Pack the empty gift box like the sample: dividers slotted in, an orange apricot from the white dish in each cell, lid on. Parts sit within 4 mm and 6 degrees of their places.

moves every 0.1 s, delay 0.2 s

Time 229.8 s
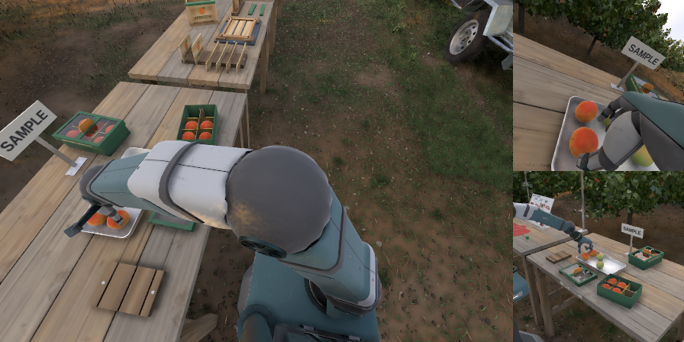C557 R398630299489598483417500555042t515508624i515586625m506543574e505541270

R499518500t500504500i500495500
R500514500t500503500i500495500
R500508500t500503500i500495500
R500503500t500499500i500500501
Rt500504500i501497500m500500499
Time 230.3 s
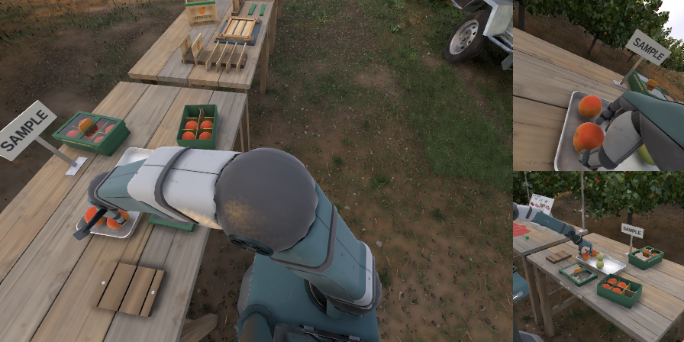C557 R397636298489598483417500555032t515514624i515577625m506543574e502543271

Rt500507499i501494499m500500497
hold
Rt500508499i500493499m500500497
Rt500507500m500500497
R500498500m500500497
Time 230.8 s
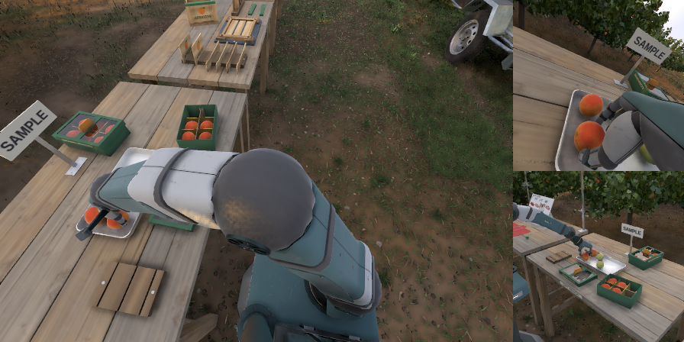C557 R397637298489598483417500555030t515515624i515576625m506544571e503543271

R500487500m500500497
R500473502
R504460508501500500500m500500497
R509456517502501499500
R517470535503502499500
